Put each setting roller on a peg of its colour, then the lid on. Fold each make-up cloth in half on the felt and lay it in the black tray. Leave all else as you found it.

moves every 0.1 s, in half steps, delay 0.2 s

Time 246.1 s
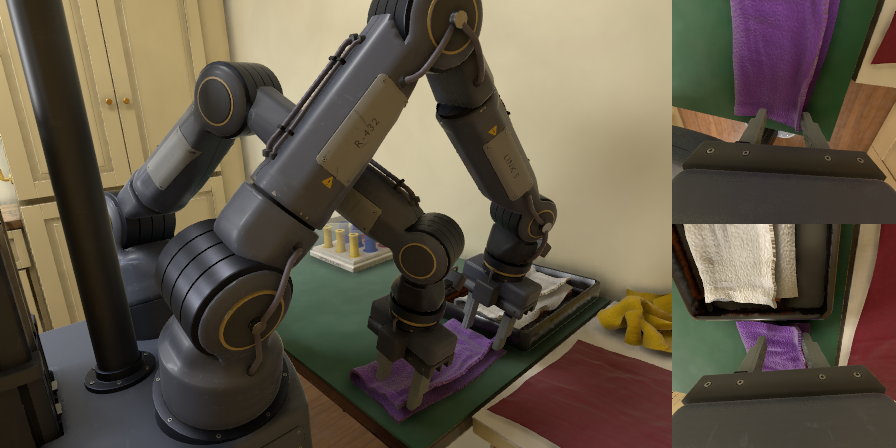C515 R554596409486597519559523422050e521479369 L514597378486597518559523423049e466494397

R500504500491500493500 L498504496491500493500
R500506497491500493500 L501506496491500493500
R502506494491500493500 L502506494491500493500
R506506489491500493500 L506504489491500493500
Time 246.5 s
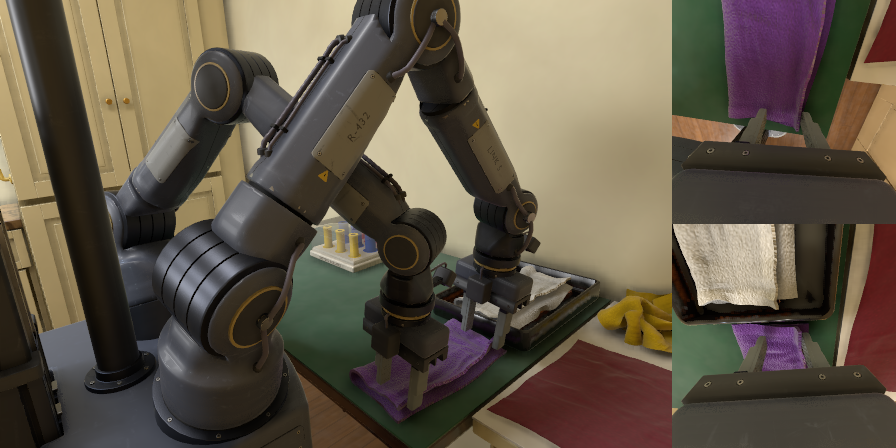C515 R555597409493599510560513421050e517478375 L514598377492599510560513421049e464490400

R511504483 L510502485494500495500e508506509
R513500480 L515500478e513514503
R514498476498500499500 L516500477e516518502
R514498476 L516500474498502499500e519518505
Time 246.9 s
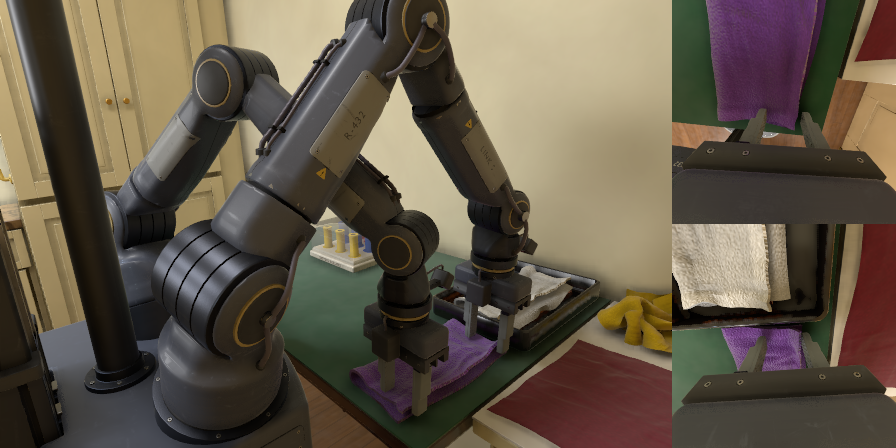C515 R556599407497600504560505420050e516479378 L515599375497600504560505420049e465489402

R516498477 L515500478e518518507
R516496477498500499500 L515496478498500499500e514518501
R515490478500500497500 L513488477500500497500e505512497
R512480482499500494500 L512478482499500494500e502502501
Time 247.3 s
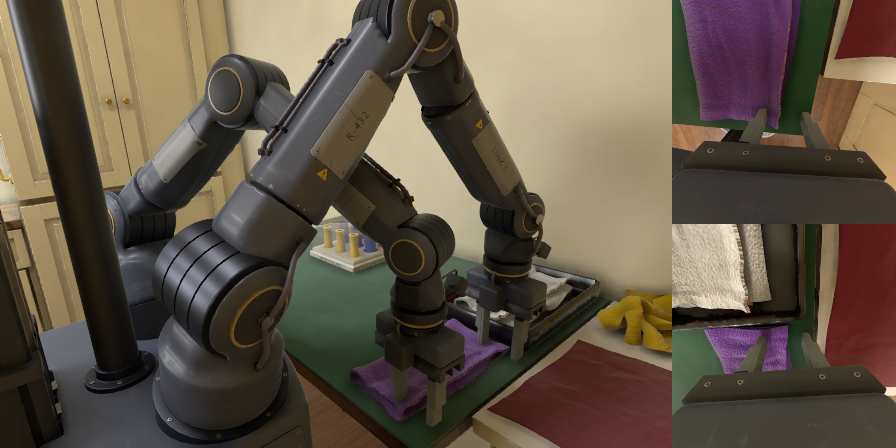C515 R560599402498600504560504420050e518479376 L519599370498600503560504420049e468493403

R506466487499500494500 L507466488499500492500e497488510
R500460497501500493500 L501460498501500493500e489478514
R488466511502500491500 L490464513502500491500e482468513
R477478525502500491496 L479478529502500491496
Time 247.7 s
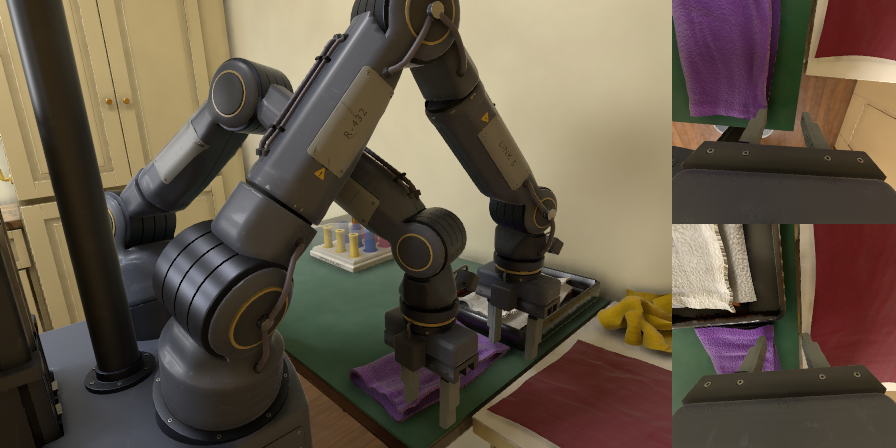C515 R563594398501600503560502420050e515476372 L522594366502600503560502420049e468492404

R466486539502500494500 L468488546503500493500
R458494549502500494493 L462496557504500495493
R453498552502500494500 L459498562504500495500
R451500555505500494497e467494535 L458498566504500495496
